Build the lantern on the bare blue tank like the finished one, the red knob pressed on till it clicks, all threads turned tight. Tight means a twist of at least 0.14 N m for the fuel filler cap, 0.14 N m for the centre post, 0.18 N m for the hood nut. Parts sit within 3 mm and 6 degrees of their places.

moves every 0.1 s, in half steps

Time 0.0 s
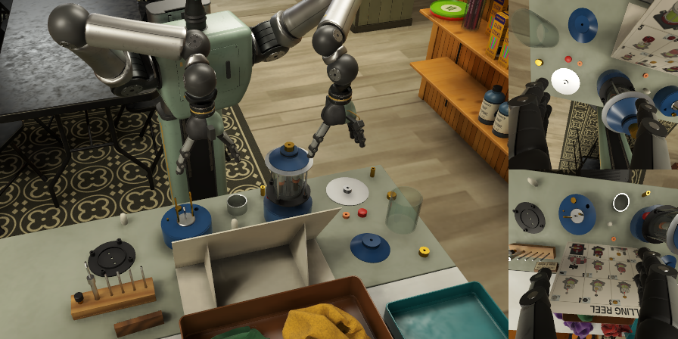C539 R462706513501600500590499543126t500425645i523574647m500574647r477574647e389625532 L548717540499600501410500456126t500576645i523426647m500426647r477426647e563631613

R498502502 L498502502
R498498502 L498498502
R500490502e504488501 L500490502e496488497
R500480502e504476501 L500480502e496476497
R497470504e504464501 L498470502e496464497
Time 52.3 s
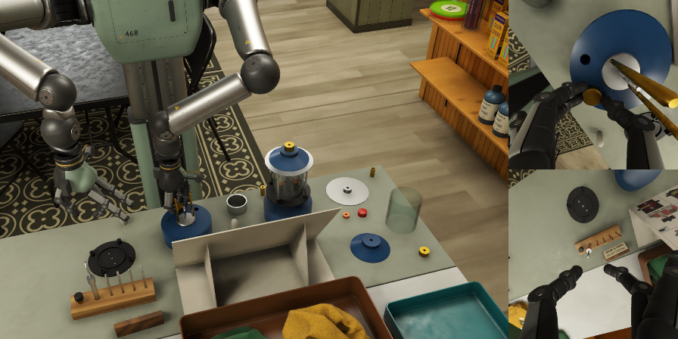C539 R393711471500600500600500491032t500474645i523603629m500524646r477603629e338611510 L433770538499600500473500404027t500521645i523483647m500476647r477398629e497662542

L504502509498594500500t500497499i500503499m500504499r500501501
L504502511500614500500t500492497i500506498m500509498r500504504
L506502509500618498500t500488495i500509497m500511497r500506505e483452482
L509500508498618498500i500507497r500506505e477452483
L509500508498610500500t500487495i500507498m500510497r500506505e482454486
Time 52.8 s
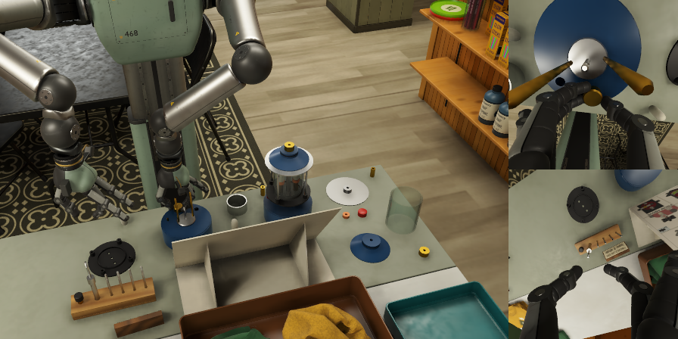C539 R393711471500600500600500491032t500474645i523603629m500524646r477603629e338611510 L434770540500600500403500476023t500520645i523487645m500479646r477403634e492653539

L509502506500572500500i500506498r500506505
L502502502500492500500i500508498r500507505
Lr500507505
hold
Li500506498r500504503
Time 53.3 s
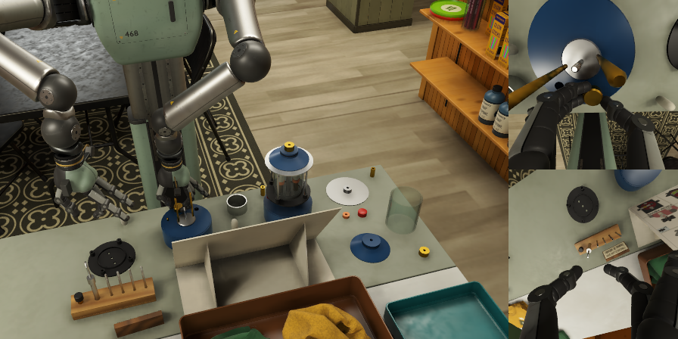C539 R393711471500600500600500492032t500474645i523603629m500524646r477603629e338611510 L434770540500600500402500482023t500519644i523488646m500479646r477411640e491651538

hold
Lt500490496i500505498m500508498r500501501
L502502502500498500500t500496499i500502499m500503499r500499500
Lt500501500i500499500m500499500r500498499
hold
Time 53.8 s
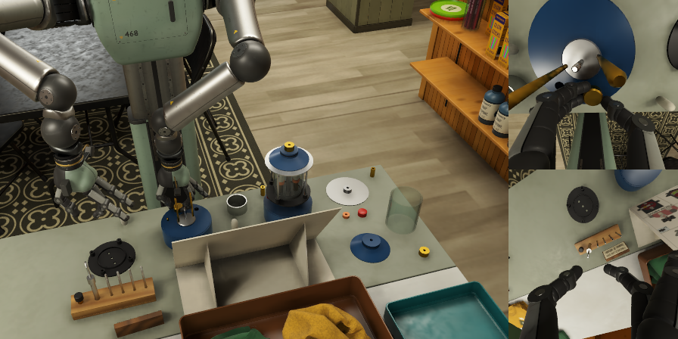C539 R393711471500600500600500491032t500474645i523603629m500524646r477603629e338611510 L434770540500600500402500482025t500520645i523487646m500478646r477413641e491651538

L502502502500496500500t500501500i500499500
L500502502500472500500i500499500m500499500
L500502502500442500500t500502500i500497500m500498500
L498502500500426502500t500505500i500493500m500495500r500497498
L498502500500426502500t500506500i500488500r500493495
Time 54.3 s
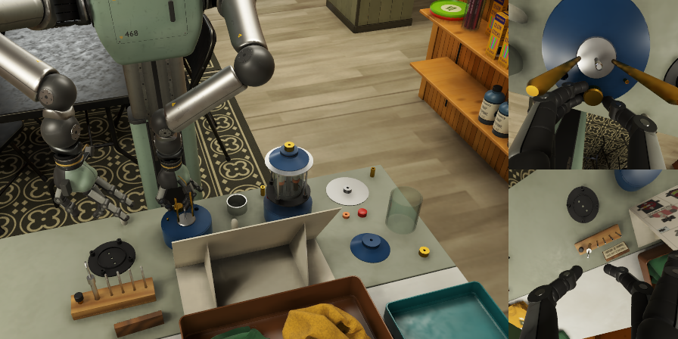C539 R393711471500600500600500492032t500474645i523603629m500524646r477603629e338611510 L434770540500600500414500449030t500523645i523484646m500476646r477411640e493655539

L500502500500448500500t500504500m500498500r500490492
Lt500502500i500495501
L500502502500496500500m500502500r500493494
Lt500499500
Lr500494495
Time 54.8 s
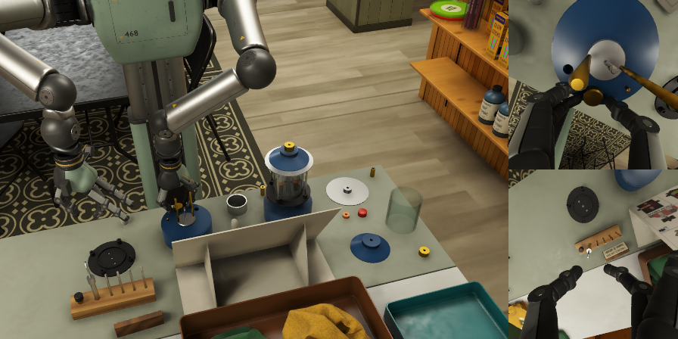C539 R393711471500600500600500492032t500474645i523603629m500524646r477603629e338611510 L433770539500600500429500430035t500527645i523475647m500475646r477403634e494658540

Lr500494495
L501500504t500499500i500502500
Lt500496500i500505500m500504500
Lt500492500i500508500m500507500
L502502502t500489500m500510500
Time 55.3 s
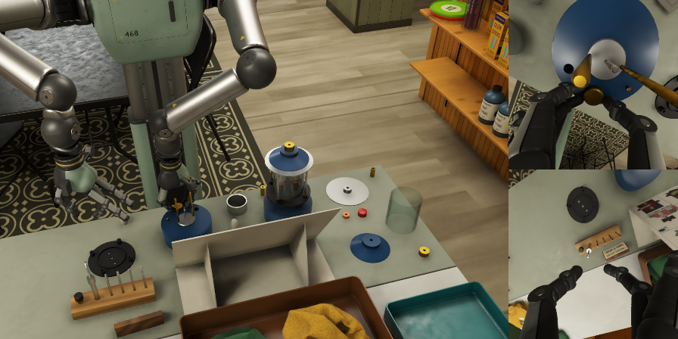C539 R393711471500600500600500491032t500474645i523603629m500524646r477603629e338611510 L433770540500600500428500430026t500523645i523480647m500479646r477397629e494657540

Lt500495500i500506500m500506500
Lt500501500i500506500m500499500
Lt500490496i500506497m500508497r500501501
Lt500479491i500513494m500516494r500504503
Lt500472487i500517492m500521492r500507506
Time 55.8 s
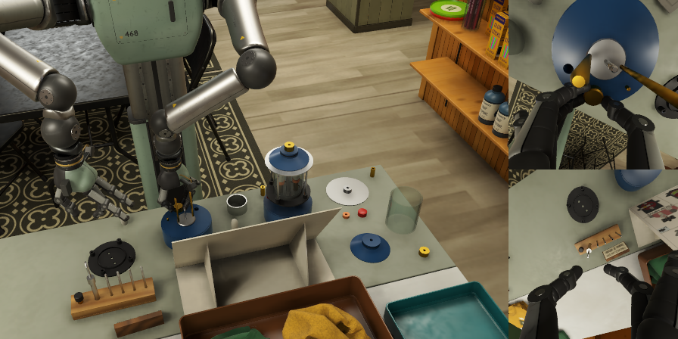C539 R393711471500600500600500491032t500474645i523603629m500524646r477603629e338611510 L433770540500600500428500430022t500520645i523487645m500480646r477400631e494658540

L504502503500510500500t500477490i500512495m500518494r500507506
L503502505500524500500t500476488i500514494m500520492r500506505
L505502505498530500500t500473487i500516493m500522491r500506505
L505502505498530500500t500472486i500517493m500523491r500506504
L506502503500532500500m500523490r500505503
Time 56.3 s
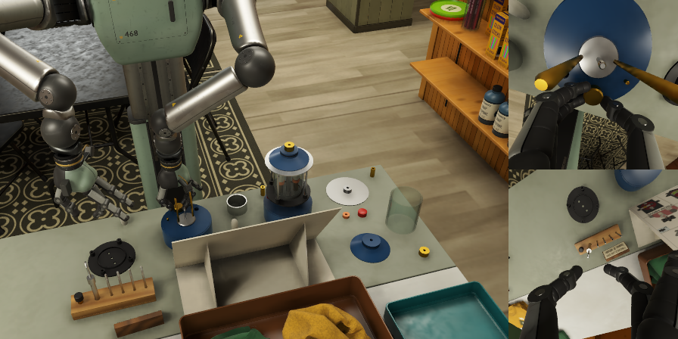C539 R393711471500600500600500491032t500474645i523603629m500524646r477603629e338611510 L434770540500600500415500447021t500519645i523487645m500481646r477409639e494656540

L506502503500532500500r500504502
L506502503500526500500r500505503
L506502503500518500500r500506504
L506502501500512500500m500522491r500507504
L502502502500500500500i500518492r500504502
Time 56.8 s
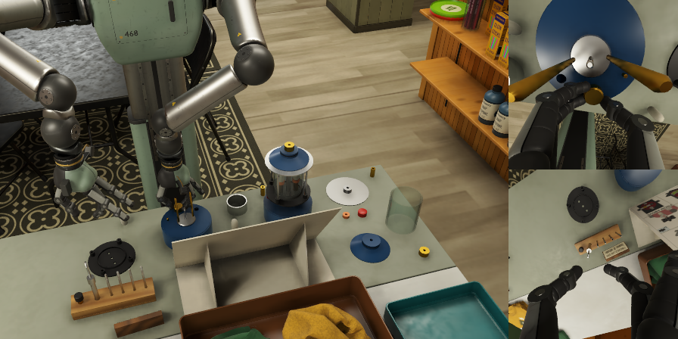C539 R393711471500600500600500491032t500474645i523603629m500524646r477603629e338611510 L434770540499600500408500462020t500519644i523487645m500482646r477417643e493654539

hold
Lr500501500
Lr500502501
hold
Lt500476489i500515494m500519493r500502501
R502508498500502500500 L502502502500500500500t500490497i500506498m500508498r500501500
R506518491502504500500 Lt500501500i500500501m500500501r500499499
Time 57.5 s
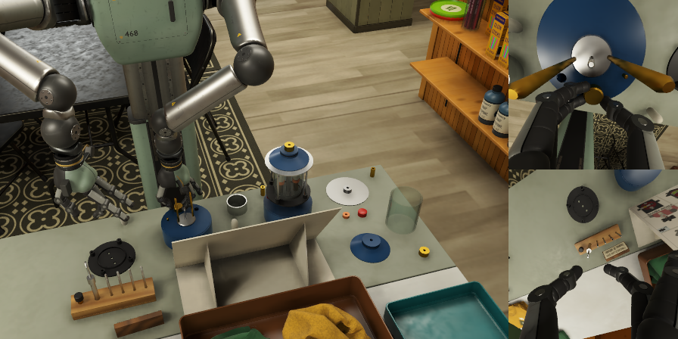C539 R393711470500600500600500491032t500474645i523603629m500524646r477603629e338611510 L434770540500600500409500460020t500519644i523486646m500481646r477421645e493654539

R511540476502510498500 Li500499500m500499500
R513560462504516499500 Lt500501500
R509578455507522497500 Li500500499m500499499r500499500
R503586452507526495500 Lt500501499i500498499m500498499
R489590461507530495500 Lt500506500i500492500m500494500r500495498
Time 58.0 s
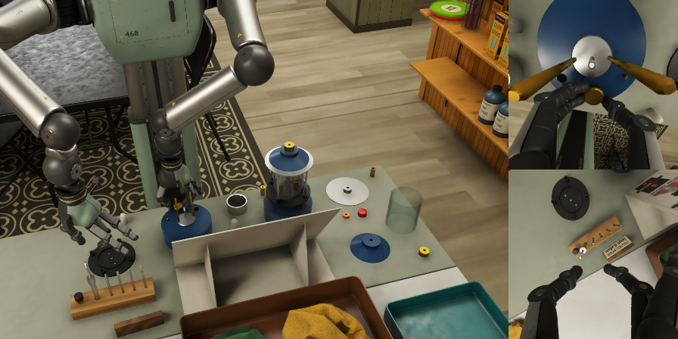C539 R395728460503600506597499475032t500474645i523603629m500524646r477603629e347624505 L434770540500600500408500460025t500522645i523484646m500479646r477418644e493654539

R476592475507532495500e520566492 L502500502t500509500i500486501m500491500r500488492
R463592493507530493500e498562498 L502490502t500509500i500488501m500494500r500484490
R454592505507530493500e485562501 L502476502t500504500i500494501m500497500r500485489
R450586515505526495500 L504454503r500489492
R457576520503518494500 L507432503500498500500r500494495
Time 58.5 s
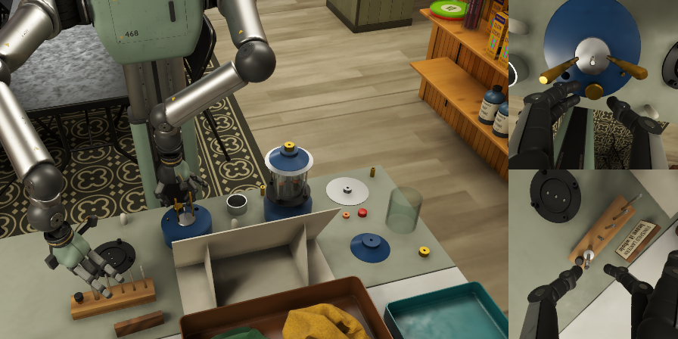C539 R386750457509599511587497451032t500474645i523603629m500524646r477603629e346641505 L434766540500600500408500460040t500530645i523472646m500472646r477403633e494651539

R470556517501512496500 L530420502500494500500
R483536513500508498500 L557420499500490500500r500499499
R494520509 L582426496500484500500r500498498
R498512508500502500500 L599434493500480500500
L603440493500480500500
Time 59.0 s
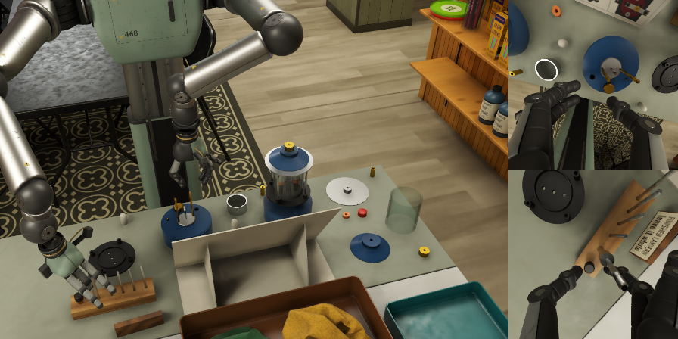C539 R380762460513598512582496444032t500474645i523603629m500524646r477603629e342648506 L447745539500600500413499451040t500530645i523473647m500472646r477400631e513635544

L603440493500480500500e596440561
R500500502 L601440493500480500500e587440568
L601442493500480500500
L605442494500478498500
L605444494502478498500
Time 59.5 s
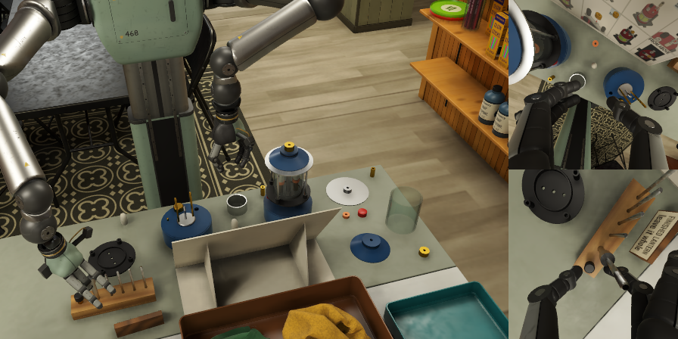C539 R380762460513598512582496443032t500474645i523603629m500524646r477603629e342648506 L478727536499600499425499433040t500530645i523473647m500472646r477399631e537621563

L605442492500480500500
L603444491500480500500
L595450492500480498500e535472570
L583458494500482498500
L558470497500488498500
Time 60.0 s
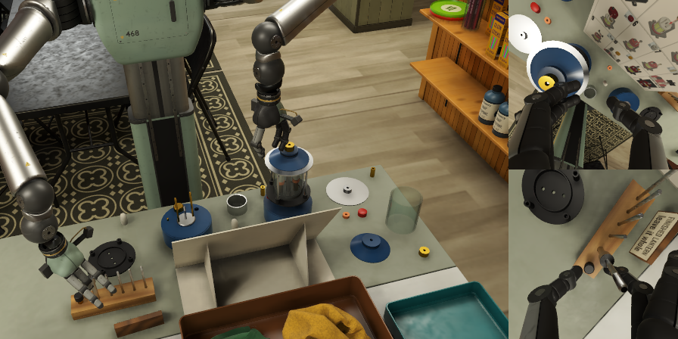C539 R380762460513598512582496443032t500474645i523603629m500524646r477603629e342648506 L505713534499600500439499421040t500530645i523473647m500472646r477399631e551615585

L535482497500492498500
L521490498
L510496500500498500500
L504500503
hold
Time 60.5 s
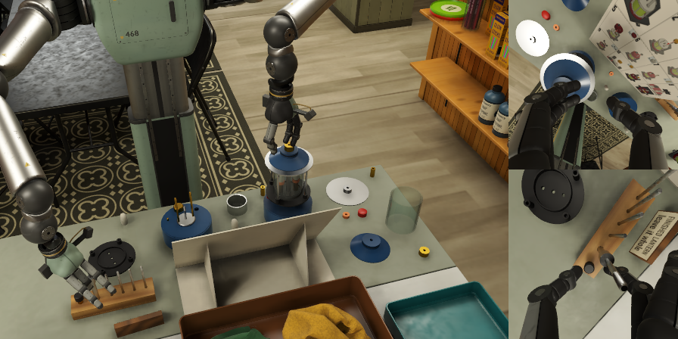C539 R380762460513598512582496443032t500474645i523603629m500524646r477603629e342648506 L510710533499600500442500418040t500530645i523473647m500472646r477399631e553615589

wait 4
L498500502
hold
L498500502
L498502502
hold
hold
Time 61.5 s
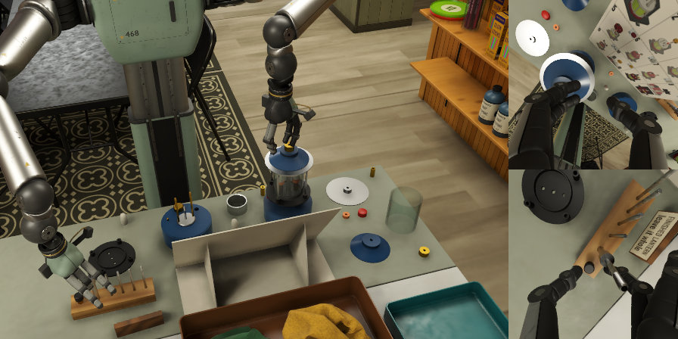C539 R380762460513598512582496443032t500474645i523603629m500524646r477603629e342648506 L510710533500600500442500418040t500530645i523473647m500472646r477399631e552615588

R494506499
R487510495
R483522495
R484534497
R488540500502500500500
